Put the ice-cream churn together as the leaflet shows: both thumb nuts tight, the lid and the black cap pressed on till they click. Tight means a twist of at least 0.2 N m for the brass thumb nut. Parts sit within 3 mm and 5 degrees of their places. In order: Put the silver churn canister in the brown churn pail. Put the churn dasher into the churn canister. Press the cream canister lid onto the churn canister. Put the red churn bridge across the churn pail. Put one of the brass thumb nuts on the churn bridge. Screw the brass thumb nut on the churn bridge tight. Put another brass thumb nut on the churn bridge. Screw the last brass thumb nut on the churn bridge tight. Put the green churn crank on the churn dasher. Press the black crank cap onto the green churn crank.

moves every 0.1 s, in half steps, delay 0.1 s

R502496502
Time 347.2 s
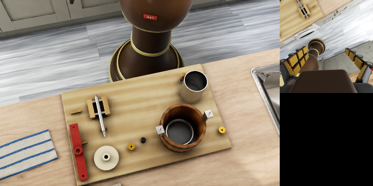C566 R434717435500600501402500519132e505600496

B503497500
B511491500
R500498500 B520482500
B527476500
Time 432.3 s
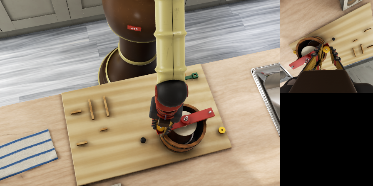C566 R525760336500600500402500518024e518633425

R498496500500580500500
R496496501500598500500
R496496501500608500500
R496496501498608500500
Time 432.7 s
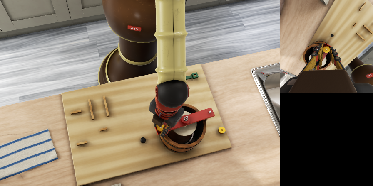C566 R526760336500600501435499576025e518633424

R496496501498596498500
R498496502498574498500
R498496502500544500500
hold
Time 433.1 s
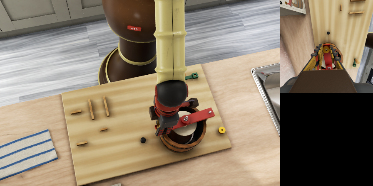C566 R525760336500600500480500598024e518633425

hold
R496494501500502500504
R496494501498502500516
hold
R496494501500500500500
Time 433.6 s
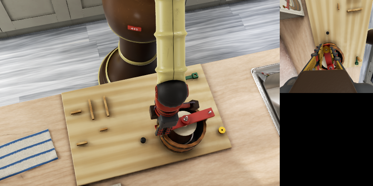C566 R526760336500600500484500599024e518633425

hold
R497494503
hold
hold
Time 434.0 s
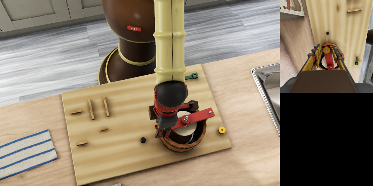C566 R525760336500600500484500599040e518633425

hold
R498496502
R498488502
R501476504500498500500
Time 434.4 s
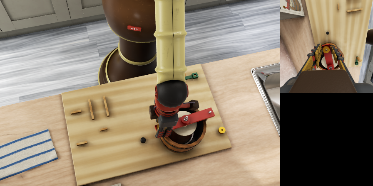C566 R525760336500600500484500599040e518633425

R513458505500488500500
R528448508500474500500
R558448511500448500500
R582458516500422500500
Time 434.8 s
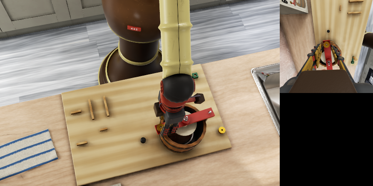C566 R530752336500600500470500596040e519629428

R596468517500408500500
R599476519500406500500
R601486518500406500500
R601492518500408500500
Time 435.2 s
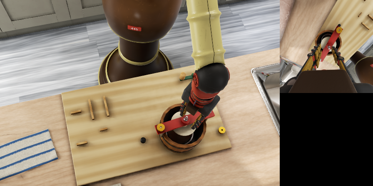C566 R550746340499600500418500557040e528627431

R602500518500408500500
R602504518500406500500
R601510518500406500500
R596520517500408498500
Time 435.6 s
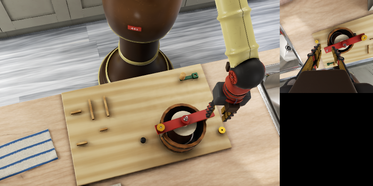C566 R572747343499600500400499492040e538629432

R581540514502422498500
R560560513500438498500
R535582508500466498500
R512596506500488498500
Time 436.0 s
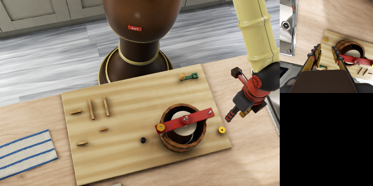C566 R589757346499600500418499443040e547635430

R498604502
R496602501
R497590503
R497572503
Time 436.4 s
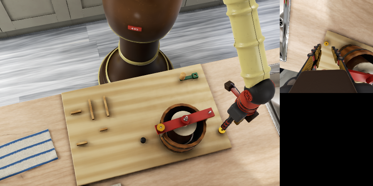C566 R590779346499600501419500441040e551646423

R495550503
R495528503
R497510503
hold
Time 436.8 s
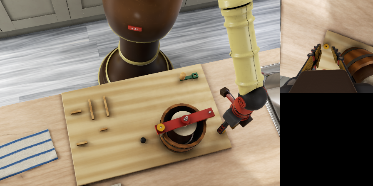C566 R589790346500600500419500441040e553653420

hold
hold
R498502502
R497512503
R497526505
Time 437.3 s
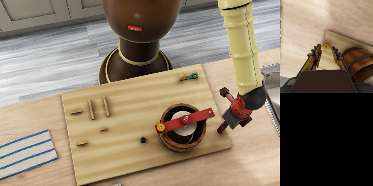C566 R589790346500600500419500441040e553653420

R497536505
R497534505
R497524503500500500460
R497512505
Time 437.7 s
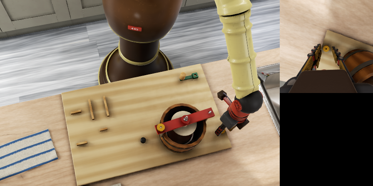C566 R589797346500600500419500442040e554658418

R497504505
hold
R498496502
hold
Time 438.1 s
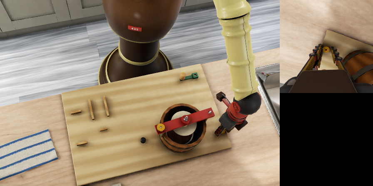C566 R589799346500600500419500442028e554659417

hold
hold
hold
R498486502
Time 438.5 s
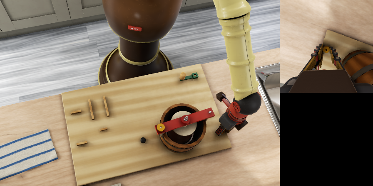C566 R589799346500600500419500442024e554659417

R498472502500498500500
R497452503500488500500
R495436505500474500500
R493424506500444500500
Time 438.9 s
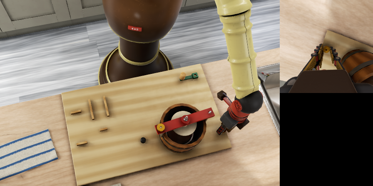C566 R589795346500600500421500439024e553656419

R491418504500416500500
R489418505500402500500
R490418502500400500500
R491418504500398502500
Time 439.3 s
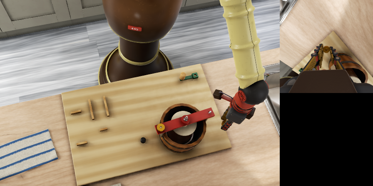C566 R587779347500600500464500407024e550646424

R491418504500398502500
R489416505500398502500
R487418505500398500500
R481426508500398500500
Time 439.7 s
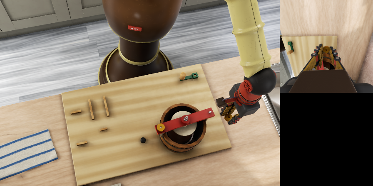C566 R585762347500600500536500407024e547637429

R471440509500398500500
R454460513500398502500
R440478514500402502500
R442494515500414500500
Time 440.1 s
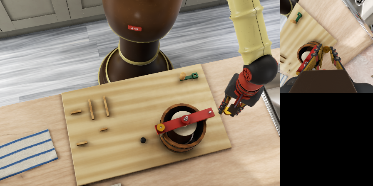C566 R580750348500600500590500456024e542629433

R452502513500430500500
R469512509500460502500
R487516505500486500500
R497512503500498500500
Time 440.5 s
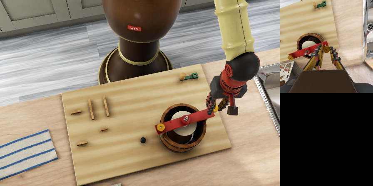C566 R570751350500600500600500504024e538627435

hold
hold
hold
hold
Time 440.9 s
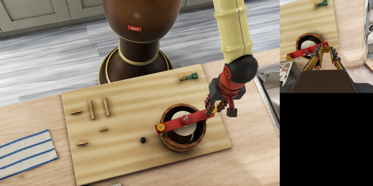C566 R570753350500600500600500505024e538627434

hold
R497502505
R497506505
R495508505
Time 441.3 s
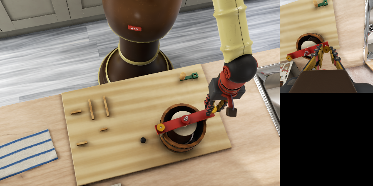C566 R569753350500600500600500505024e538627434

R495508503
R497510505
R497510505
R498510502
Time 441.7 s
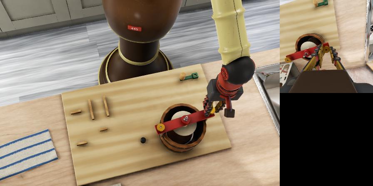C566 R569756350500600500600500505024e538628434

R498508502
hold
hold
R497496503500528500507
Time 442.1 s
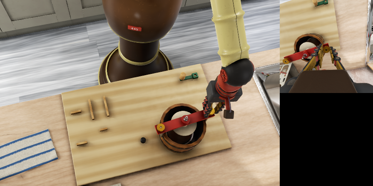C566 R569758350500600500600500505024e538629433

R497496503500562500500
R497496503500590500500
R497496503500608500500
R497496503500618500500
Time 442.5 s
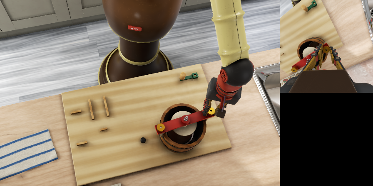C566 R569758350500600500594500467024e538629433

R497496503500620500500
R497496503500620500500
R497496505500620500500
R497498505500618500500
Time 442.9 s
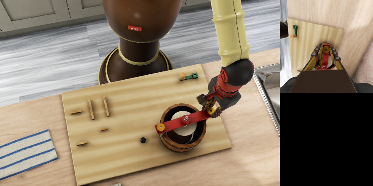C566 R569759350500600500536500407024e538629433

R497498505500618500500
R497498505500620500500
R497498505500620500500
R497498505500620498500
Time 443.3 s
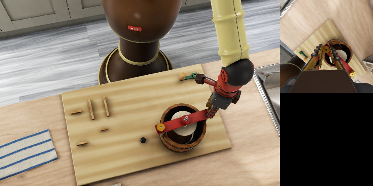C566 R569759350500600500452500412024e538629433

R497498505500620498500
R497498505500620500500
R497498505502620500500
R497498505502620498500
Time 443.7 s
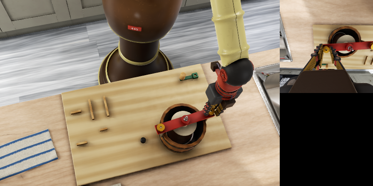C566 R569759350500600500402499481024e538629433

R497498505500620498500
R499498504500620500500
R499498504500620500500
R499498504500620500500
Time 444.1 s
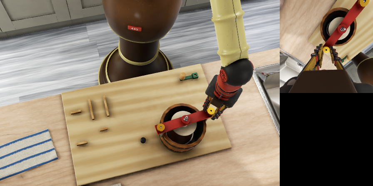C566 R569759350500600500430500571024e538629433

R499498504500618498500
R499498504500618498500
R498498502500620498500
R498498502500620500500
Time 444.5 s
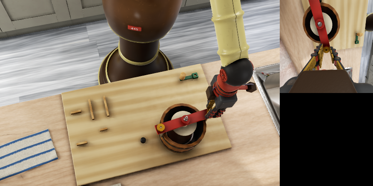C566 R569759350500600500509500600024e538629433

R498498502500616500510
R498498502500600500508
R498498502500574498500
R498498502500516498500
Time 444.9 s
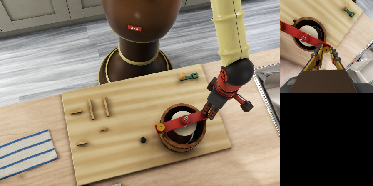C566 R569759351499600500572500570024e538629433

R497496503500456500500
R497494503500412500500
R498494502500390500500
R498494502498380500500
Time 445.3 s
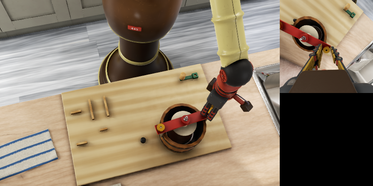C566 R569759350500600500557500582032e538630433

R499496504498378500500
R499496504500378500500
R498496502500378500500
R498496500500378500500
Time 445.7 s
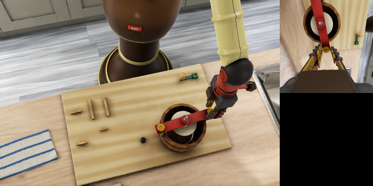C566 R569759351500600500473500596032e538629433

R497496503500378500500
R497496503498378500500
R499496504498380500500
R499496504500380502500
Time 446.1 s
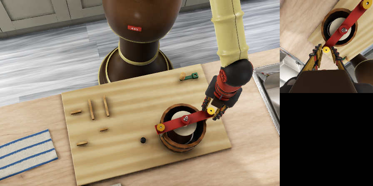C566 R569759350500600500404500529032e538629433

R498496502500378502500
R498498502500378500500
R498498502500378500500
R497496503498378500500
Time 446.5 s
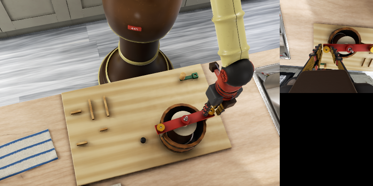C566 R569759350500600500411500454032e538630433

R497494503498380500500
R499496504500380500500
R499496504500378500500
R498496502500378500500
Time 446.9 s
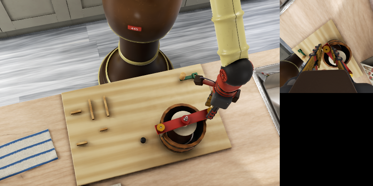C566 R569759351500600500479500402032e538629433

R498496502498378500500
R498496502498378500500
R498496502500378500500
R497496503500380500500
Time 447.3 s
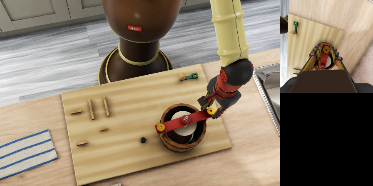C566 R569759350500600500563500423032e538629433

R497496503500382500488
R499496504498398500500
R499496504498422500500
R499496504500456500500
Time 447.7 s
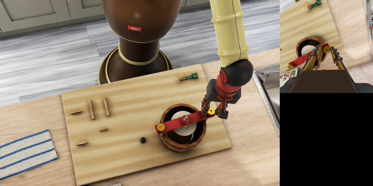C566 R569759350500600500600500495032e538629433

R498496502500484500500
hold
hold
hold
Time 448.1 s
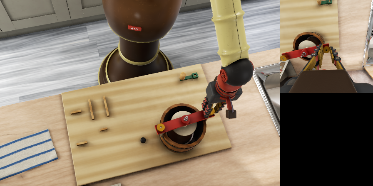C566 R569759351500600500599500515024e538629433

hold
R498496502500530500500
R498496502500562500500
R498496502500592500500
R497496503500610498500
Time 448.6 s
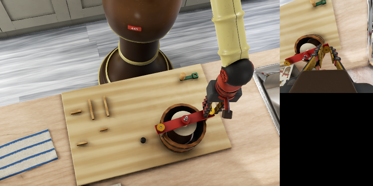C566 R569759351500600500600500493024e538630433

R497496503500618498500
R497496503500620500500
R497496503500622500500
R497496503500622500500
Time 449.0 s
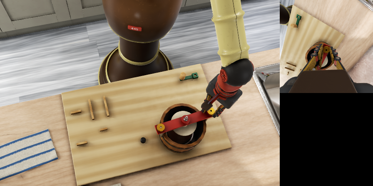C566 R569759351500600500562500422024e538629433

R497496503500622500500
R497496503500622498500
R497496503500622498500
R497496505500622500500
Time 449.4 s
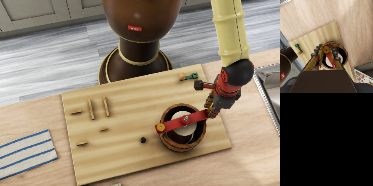C566 R569759350500600500478500402024e538629433

R497496505500622500500
R497496505500622500500
R497496505500622500500
R497496505500620498500
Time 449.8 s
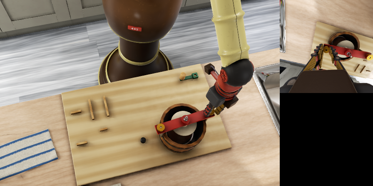C566 R569759350500600500410500456024e538629433

R497496505500620498500
R497496505502622498500
R497496505502622498500
R497496505500622500500
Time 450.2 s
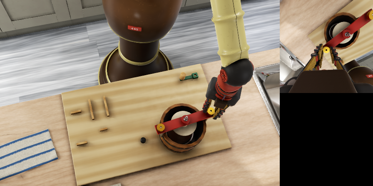C566 R569759350500600500409500541024e538629433

R499496504500622500500
R499496504500622498500
R499496504500622498500
R499496504500622500500
